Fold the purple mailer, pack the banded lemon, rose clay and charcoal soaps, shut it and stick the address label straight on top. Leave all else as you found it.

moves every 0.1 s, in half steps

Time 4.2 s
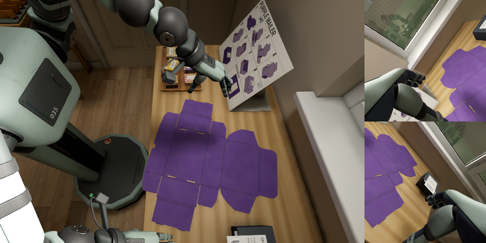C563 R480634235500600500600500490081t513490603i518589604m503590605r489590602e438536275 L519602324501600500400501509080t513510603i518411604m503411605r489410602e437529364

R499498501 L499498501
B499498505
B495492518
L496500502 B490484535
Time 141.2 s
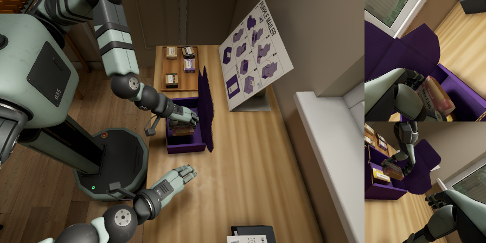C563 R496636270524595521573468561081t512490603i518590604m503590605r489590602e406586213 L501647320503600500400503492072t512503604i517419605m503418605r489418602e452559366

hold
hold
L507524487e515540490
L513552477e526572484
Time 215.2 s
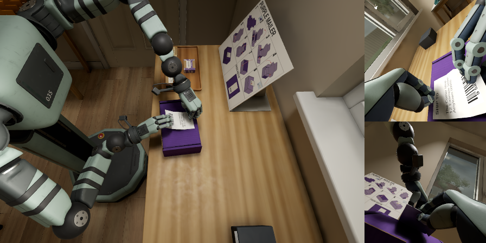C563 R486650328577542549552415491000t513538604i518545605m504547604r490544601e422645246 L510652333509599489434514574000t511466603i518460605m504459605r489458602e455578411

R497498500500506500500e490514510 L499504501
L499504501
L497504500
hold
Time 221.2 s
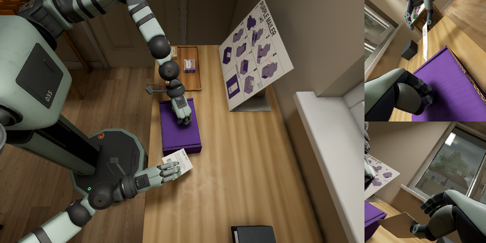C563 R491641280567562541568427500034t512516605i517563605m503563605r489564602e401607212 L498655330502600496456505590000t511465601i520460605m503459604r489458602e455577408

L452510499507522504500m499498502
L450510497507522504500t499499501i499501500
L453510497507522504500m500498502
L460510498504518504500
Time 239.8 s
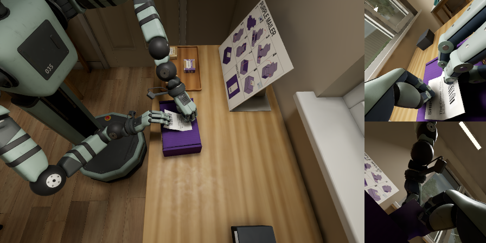C563 R486649327595531506530405504000t516540601i519546605m503548606r489543602e397645273 L505655331510599488434515574000t511459602i518461604m504460604r489458602e463578414

Ri498482491
R500496500t502511495i498489495m501496498 Li497520488
R501488501t500502499i500498499m500499499 L496512504
R503484500t501500500i502500500m500501500r500501500 Lt506471479i498519489
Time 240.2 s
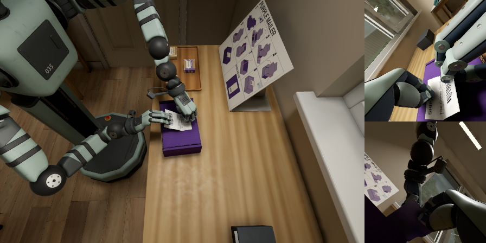C563 R486648327595531506531405504000t515539602i519547605m503548605r489543602e397645273 L505655331510599489434515574000t512459602i518461604m504460604r489458602e463578414

R501488501t500499500i501501500 L497512506t504478485i499514493m499507497
Rm500501500r500502500 Lt502485491i499510496m499504499
Rt500501499i500502500m500502500r500502500 Lt502493495i501504498m500502500
Rt500499499i500504500m500505500r500505500 L499514507t501501499i504499500m500499502
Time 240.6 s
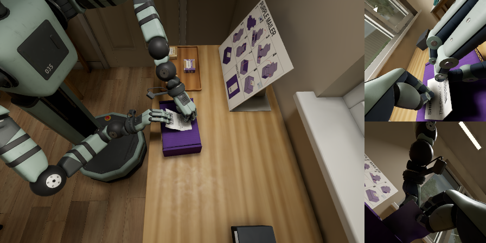C563 R486647327595531506530405504001t515536603i519548605m503550605r489545602e398645273 L505655331510599489434515574000t510460601i517461604m502460603r489458602e463578414

Rt499492500i500506500m500506500r500508500 Lt501503500i504497501m500498502
R487498499t498489501i499505500r500508500 L497514506t499503500i502497501
R465496497t497487502m500502500r500507500
R452490487t497490502 Lt499502500
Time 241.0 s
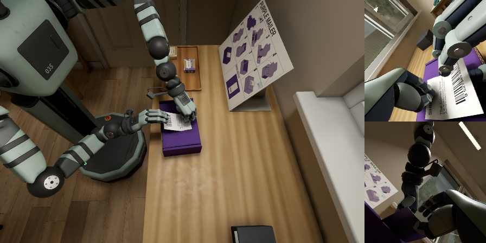C563 R482647327595531506531405504023t513519605i518554605m503555605r489554602e396645272 L505655331510599488435515574000t511462601i520461604m503461603r489458602e463578414

R452480472t497497500i499501500 Lm499497503
R460476449500500500500t498502499 L500514506503498500500
R474480426t498504499 L500514506m499497502
R486484413500498503500t499502499i500502500m500501499r500502500e454446438
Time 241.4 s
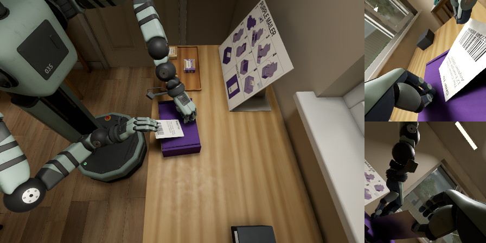C563 R475643314595531506531405504023t511519604i517555605m503555605r489555602e389639262 L505655331510599489434515574000t511462601i520459605m502461604r489458602e463578414

R494490412500496508500t500502500m500501500e453440439
R502492414502494513500t501498500i500504500m500504500r500504500
R509494412502492518500 Lt499502500
R517494412501490523500t501496500i500504500m500505500r500504500
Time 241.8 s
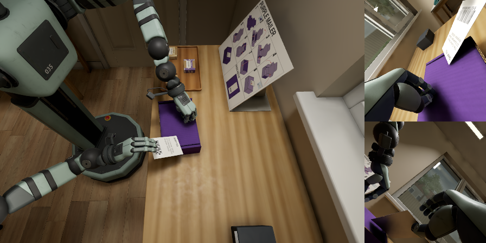C563 R476642295591541511541409504027t512518604i518558605m503558605r489559602e379624249 L505655331510599489434515574000t511463601i520459605m502461604r489458602e463578414

R525494409502488527500t501494500i500505500m500505500r500505500
R523494426504490523500
R513498463502496513500t501496500
hold
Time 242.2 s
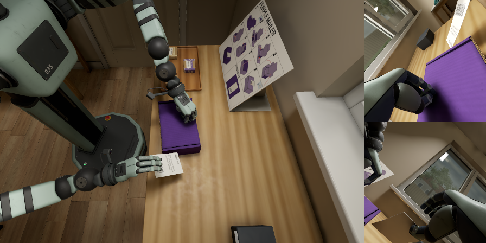C563 R479641283584552516552415505037t513513604i518563605m503563605r489563602e373611244 L505655331510599489434515574000t511463601i520459605m502461604r489458602e463578414

Li500500501
hold
Rt500501500
hold
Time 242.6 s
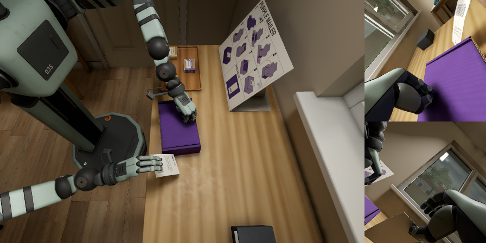C563 R479641283584552516552415505037t513513604i518563605m503563605r489564602e373611244 L505655331510599489434515574000t511464601i520460605m503461603r489458602e463578414

Rt500502500
hold
Rt500502500
R500500503
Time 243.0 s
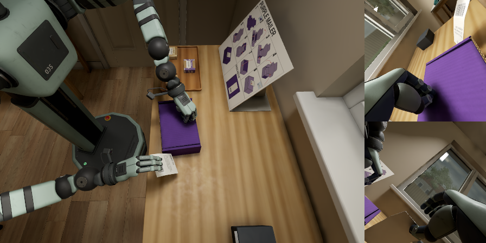C563 R479641283584552516552415505036t513515604i518563605m503563605r489564602e373612244 L505655331510599489434515574000t511464601i520460605m503461603r489458602e463578414

hold
Rt499501500
Li499500500
Rt499501501
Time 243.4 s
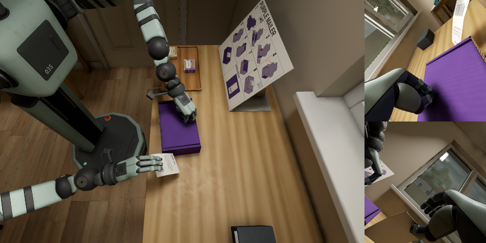C563 R479642283584552516552415505035t512516604i518563605m503563605r489564602e373612244 L505655331510599489434515574000t511464601i519460605m503461603r489458602e463578414

Lm498496503
hold
hold
hold
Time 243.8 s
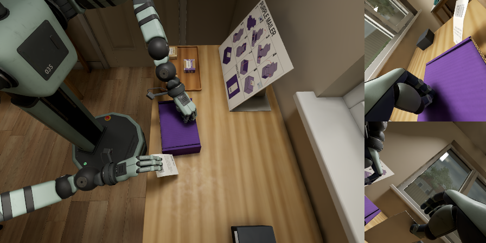C563 R479642283584552516552415505034t512516605i518563605m503563605r489564602e373612244 L505655331510599489434515574000t511464601i519459605m502461603r489458602e463578414

Rt500500499
hold
hold
Rt500499500
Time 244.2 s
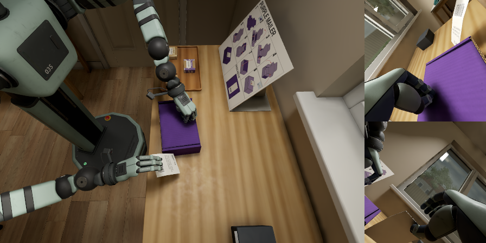C563 R479642283584552516552415505034t512516604i518563605m503563605r489564602e373612244 L505655331510599489434515574000t511464601i519459605m502461603r489458602e463578414

Lt500501500
Rt501499500
hold
hold
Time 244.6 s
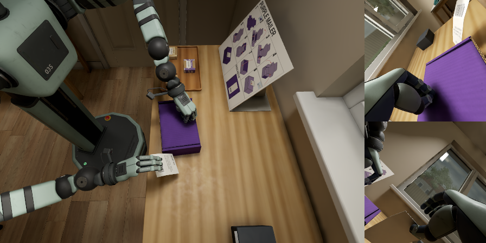C563 R479642283584552516552415505035t513515604i518563605m503563605r489564602e373612244 L505655331510599489434515574000t511464601i519459605m502461603r489458602e463578414

hold
hold
hold
R500492503 L499510507
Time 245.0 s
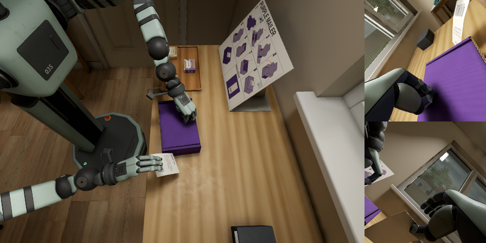C563 R479642283584552516552415505035t513515604i518563605m503563605r489564602e373612244 L505655331510599489434515574000t511464600i519459605m502461603r489458602e463578414

R497460500500502500500 L499494507
R496428499500504497500 L499478510m499496503
R493422499498506496500 L499468516501506501500
R494436503498508496500t499500500 L496468524503514503500i500501500
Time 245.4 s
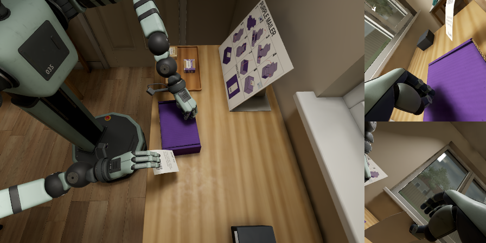C563 R479629282585551513551414503035t513515604i518563605m503563605r489564602e370607243 L505651333509599490436513576000t510465601i519460605m501457606r489458602e462575415

R497464509498508496500 L497476535507524504500t502486494i499509496m501504497
R502488516498508496500 L500482547509530505500t504474485i498517492m502509494
R506500522498506496500 L502488551509534505500t505471482i497517491m502510494
R505500527500506497500t500501500e524528509 L500494552507534507500t503484490i498509495m502507496
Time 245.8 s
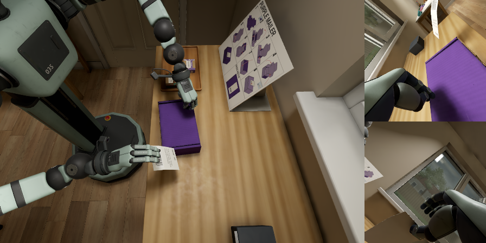C563 R480626285587548508548412502035t512515604i518563605m503563605r489564602e372607243 L505648343504600495454506589000t512453596i517466603m504458605r489458602e461571422

R505500532500506497500 L499494551507534507500t502495498i500506497m501504498
R505500538500506497500 L499494548509532505500t499503503i503499500m498503499
R513500556498508496500 L498496531506520503500t500511506i504494502m500500501
R519502579498510496500 Lt500511506i504494501
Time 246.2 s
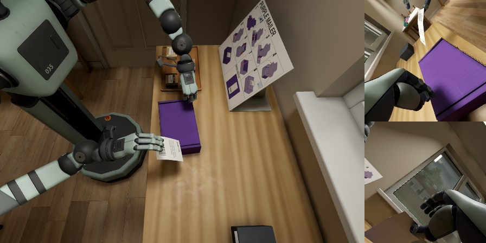C563 R482626295589546503546411500035t512516604i518563605m503563605r489564602e379614246 L505647350500600499471501596000t511455598i518464603m502459606r489458602e461570426

R523504590498508496500 L499500504m501500500
R524504588498508496500 Lt498510505i502496501
R522504587500508494500e574574576 Lt498509504
R521504588498508496500e568572586
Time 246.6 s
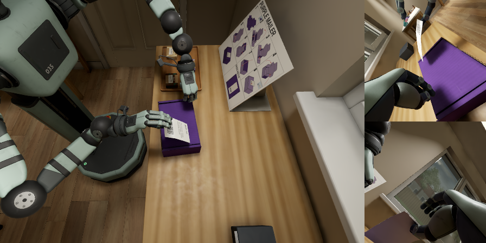C563 R488627313590543498543410498034t512516604i518563605m503563605r489564602e397629259 L505647351500600499471501596000t512456600i520462602m503459606r489458602e461570426

R521504586498508496500 Lt497510503
R521504580498508496500t501500500e551554592 Li502497501
R512502552e526536560 Lm500500499
R502500521t501499501 Lt496509503
